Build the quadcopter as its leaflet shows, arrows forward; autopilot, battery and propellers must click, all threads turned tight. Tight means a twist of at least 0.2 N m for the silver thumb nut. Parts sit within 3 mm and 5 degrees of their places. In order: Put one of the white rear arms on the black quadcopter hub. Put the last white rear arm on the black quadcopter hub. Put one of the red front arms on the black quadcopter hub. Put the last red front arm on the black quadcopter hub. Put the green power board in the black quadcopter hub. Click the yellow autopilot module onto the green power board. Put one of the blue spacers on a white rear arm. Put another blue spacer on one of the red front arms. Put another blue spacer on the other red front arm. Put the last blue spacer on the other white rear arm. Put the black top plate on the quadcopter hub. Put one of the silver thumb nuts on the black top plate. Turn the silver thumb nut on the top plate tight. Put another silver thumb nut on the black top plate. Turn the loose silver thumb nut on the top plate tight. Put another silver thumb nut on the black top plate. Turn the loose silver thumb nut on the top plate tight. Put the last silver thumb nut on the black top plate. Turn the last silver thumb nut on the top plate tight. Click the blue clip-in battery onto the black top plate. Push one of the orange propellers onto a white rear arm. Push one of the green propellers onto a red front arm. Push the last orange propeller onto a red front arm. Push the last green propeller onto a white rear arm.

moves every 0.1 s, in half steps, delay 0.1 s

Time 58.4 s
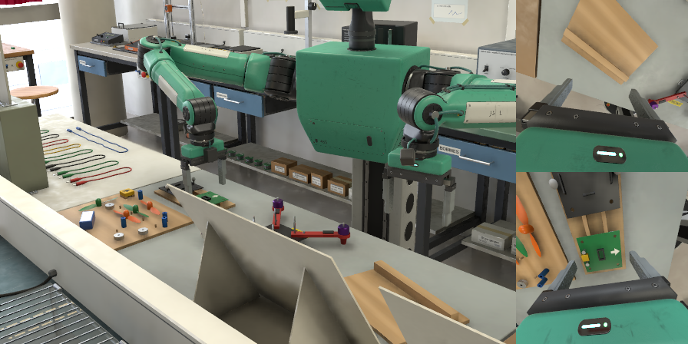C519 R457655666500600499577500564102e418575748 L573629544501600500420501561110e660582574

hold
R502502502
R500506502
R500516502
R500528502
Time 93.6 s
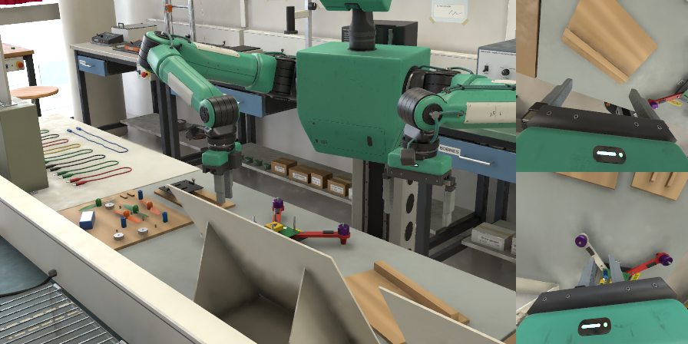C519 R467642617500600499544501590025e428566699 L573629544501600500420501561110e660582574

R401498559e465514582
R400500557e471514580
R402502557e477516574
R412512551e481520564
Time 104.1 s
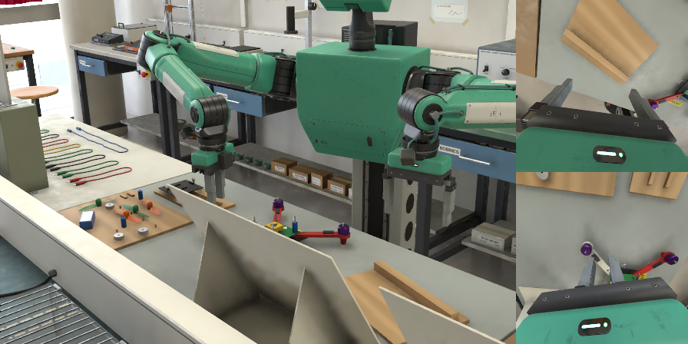C519 R461642616500600499555500583025e427565700 L573629544501600500420501561110e660582574

R384498533500508502500e473516560
R384498533500508500500e478516552
R384500533500508500500
R384500531500508502500
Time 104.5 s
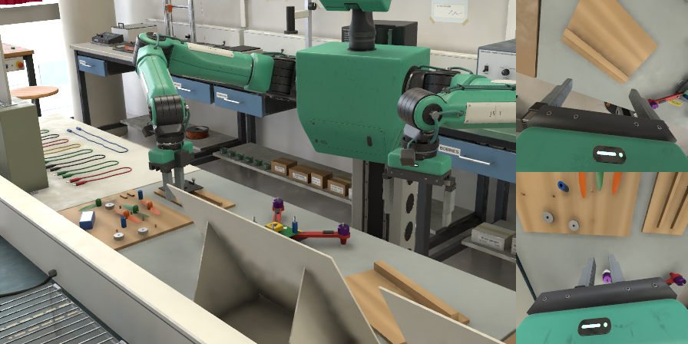C519 R436642623500600499560500580025e422569714 L573629544501600500420501561110e660582574

R388502531500508502500
R398508529500508500500
R410518525500506500500e494514516
R432532521500504502500
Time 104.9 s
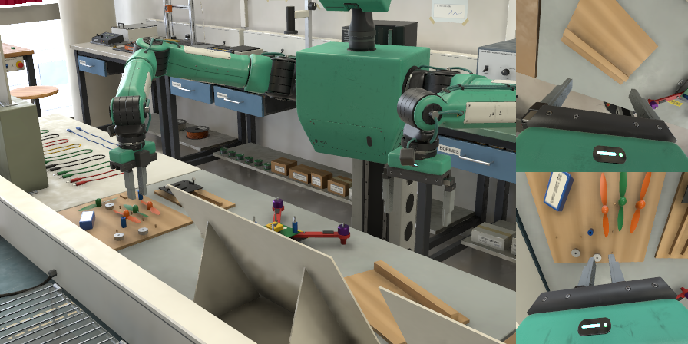C519 R413645629501600500565500576025e419573721 L573629544501600500420501561110e660582574

R454542514500504502500
R476542508
R490536504
R498522502
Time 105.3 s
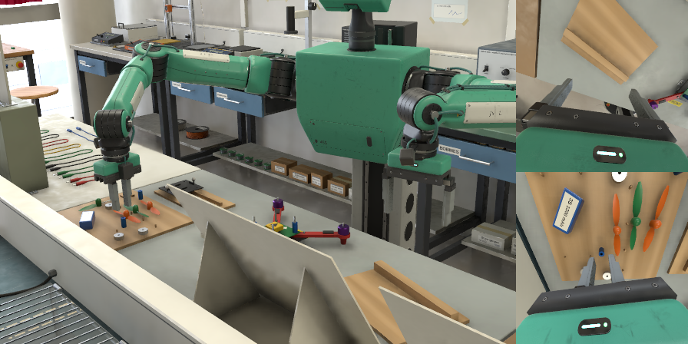C519 R406655631500600500566500575025e418577721 L573629544501600500420501561110e660582574

R500510502
R502504502
hold
hold
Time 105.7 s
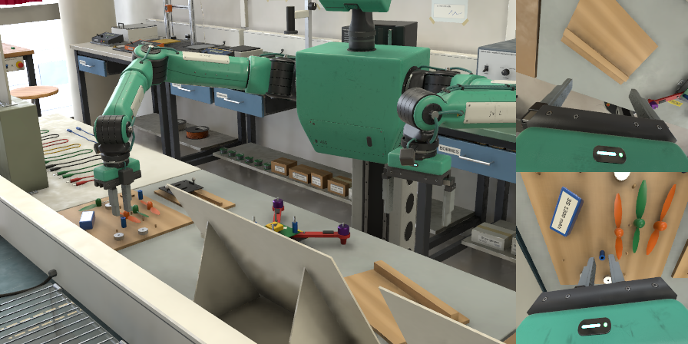C519 R406656631500600500566500575025e418578721 L573629544501600500420501561110e660582574

hold
hold
hold
R502496500
hold
R502498502
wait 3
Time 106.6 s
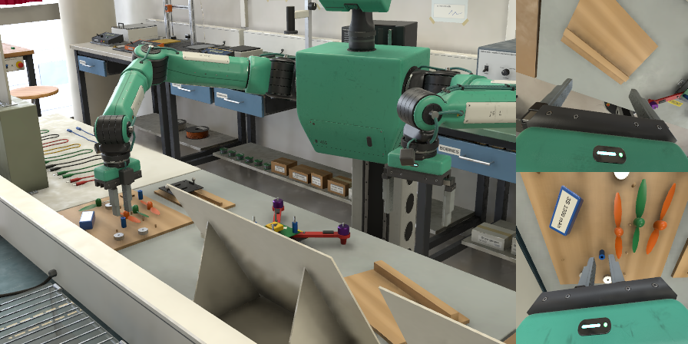C519 R406656631500600500566500575025e418578721 L573629544501600500420501561110e660582574

hold
R500506502
R502512502
R502520502
R500526502
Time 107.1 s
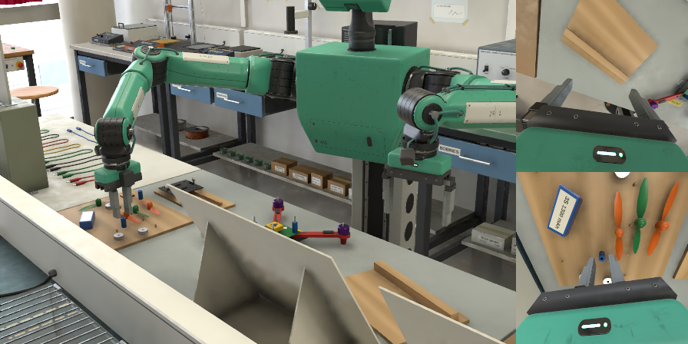C519 R406659631500600500566500575025e418579721 L573629544501600500420501561110e660582574

R500522502
R502512502
hold
R502500502500500500475
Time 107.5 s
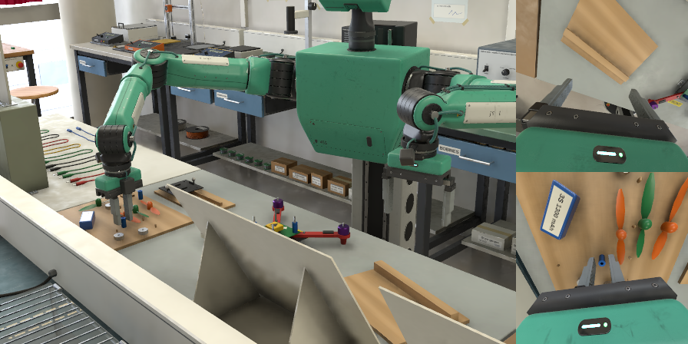C519 R406662631500600500566500575025e418580720 L573629544501600500420501561110e660582574

hold
R500498502
hold
hold
R500494502
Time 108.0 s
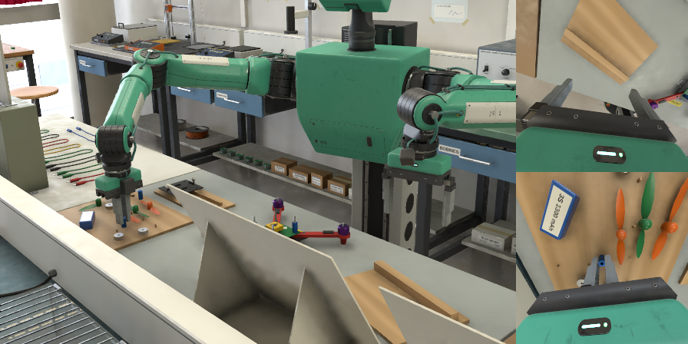C519 R406662631500600500566500575012e418580720 L573629544501600500420501561110e660582574

R502488502
R504474502
R508458500
R522442498
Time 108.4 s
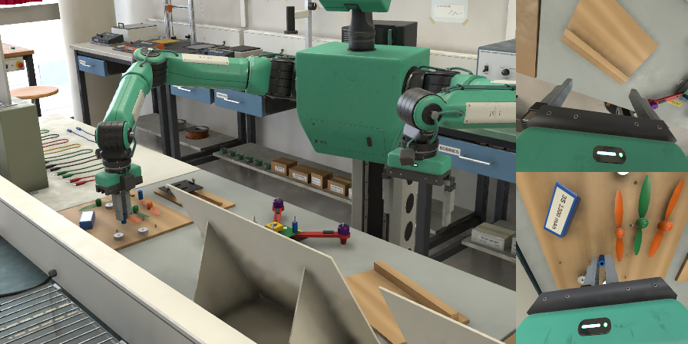C519 R407657631500600500566500575012e418578721 L573629544501600500420501561110e660582574

R540432496e506468496
R564430491e510460492
R586436487
R604450485
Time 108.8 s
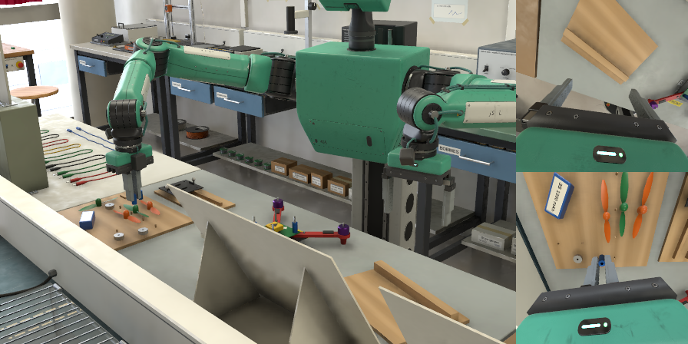C519 R420643629500600500566501575012e420571720 L573629544501600500420501561110e660583574

R614464485
R618482485e516476460
R620492483e518478452
R622498483e520482446
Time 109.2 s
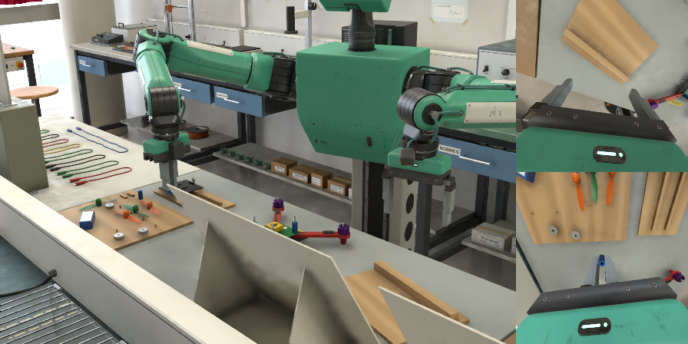C519 R445638624499600500566501575012e423565713 L573629544501600500420501561110e660582574

R620498483e523484440
R620498485e527486436
R620498485e533486432
R618498483e539484428
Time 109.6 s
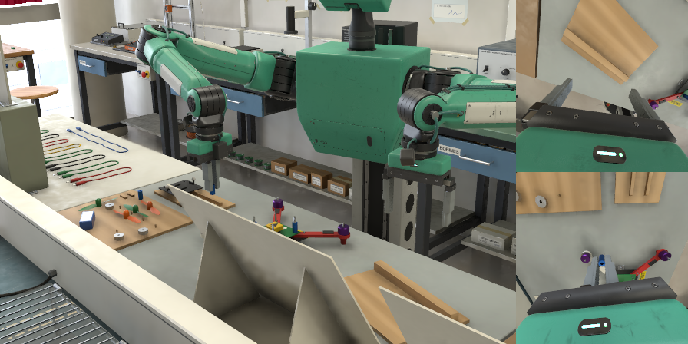C519 R472638620499600500566500575012e429561699 L573629544501600500420501561110e660582574

R616498483e543486426
R608498485e543490432
R596500489e541492440
R574506493
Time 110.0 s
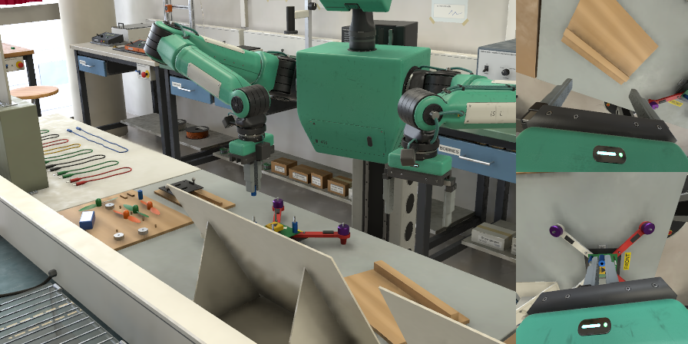C519 R496638616499600500566500575012e439557684 L573629544501600500420501561110e660582574

R552512496
R530522498
R512528500
R504524502
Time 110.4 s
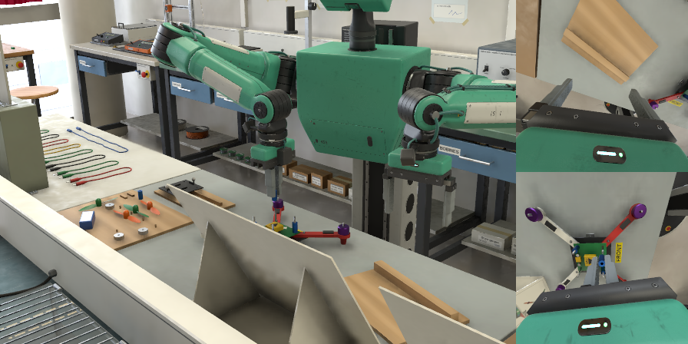C519 R504643614500600500566500575012e442559678 L573629544501600500420501561110e660582574

R500512502
R500504504
hold
hold
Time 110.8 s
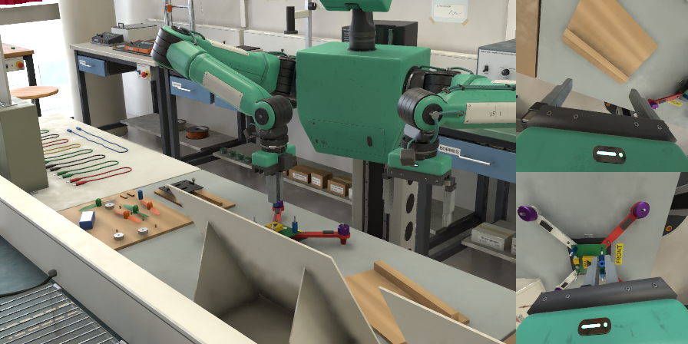C519 R504645614500600500566500575012e442560678 L573629544501600500420501561110e660582574

hold
hold
hold
R498498504
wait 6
R500502502
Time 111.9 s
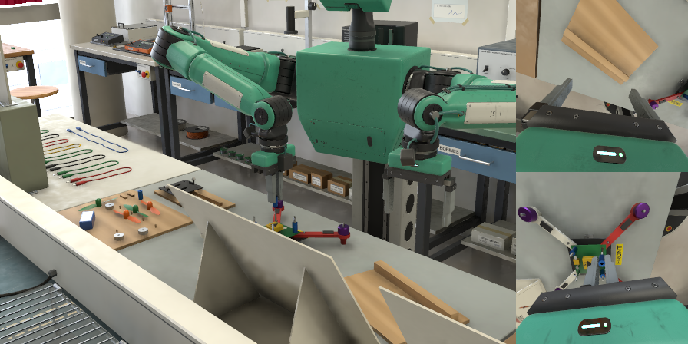C519 R504644615500600500566500575012e442560678 L573629544501600500420501561110e660582574

R500504502
R500506502
R500504502
R500504504
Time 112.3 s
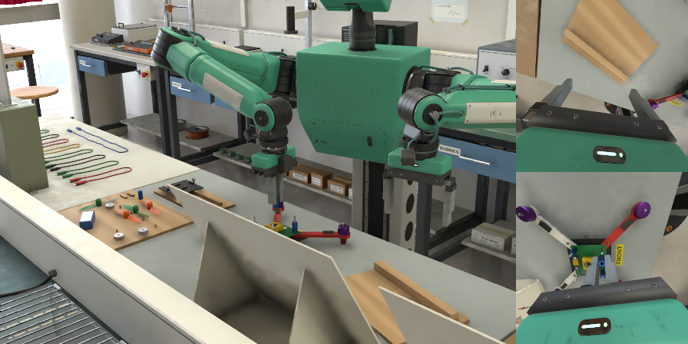C519 R504646614500600500566500575012e442561677 L573629544501600500420501561110e660582574

R500504504
R500506502
R498506502
hold
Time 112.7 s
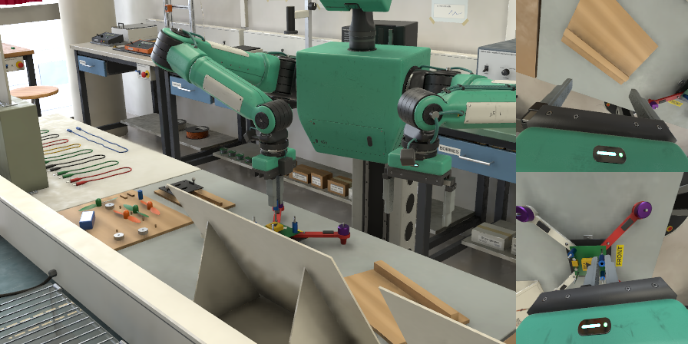C519 R504647614500600500566500575012e442562677 L573629544501600500420501561110e660582574

hold
hold
R500500502
R500502502
R500510502
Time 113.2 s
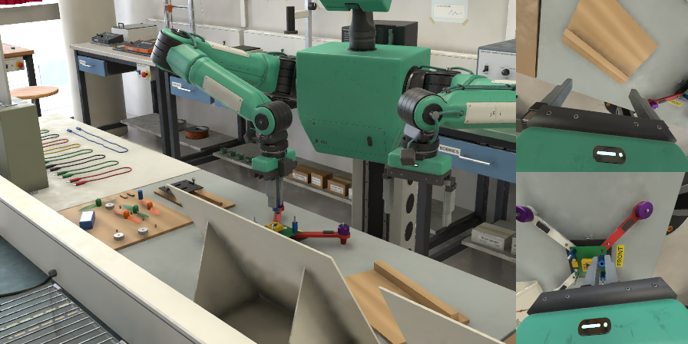C519 R504648614500600500566500575012e442562677 L573629544501600500420501561110e660582574

R500518504
R500524504
R500526502
R500524502
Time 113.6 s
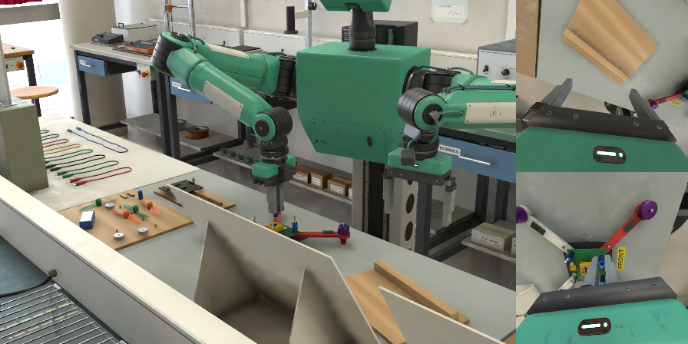C519 R504653614500600500566500575012e442565675 L573629544501600500420501561110e660582574

R500520504e504508492
R500512504
R500504502
hold
